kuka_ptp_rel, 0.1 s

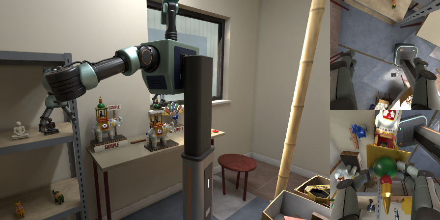R joints -1 56 132 77 -96 -130, 368 -269 343, 6 34 -94, -98 17 0, 47, tips 0 -32 145, 12 33 147, -12 32 147. L joints 1 71 113 -107 97 -68, 405 447 340, 1 0 -100, 0 -100 0, 126, tips 0 75 145, 12 -74 147, -12 -74 147. Torso joints 887. Base. Camera -502 841 550, 57 -80 -17, -82 -58 -2

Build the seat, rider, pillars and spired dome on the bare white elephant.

R: PTP_REL {A1 -0.28, A2 0.63, A3 0.09, A4 0.32, A5 0.63, A6 0.07}
R: GRIP(32.3)
L: PTP_REL {A1 -0.24, A2 0.39, A3 0.21, A4 0.26, A5 -0.32, A6 0.23}
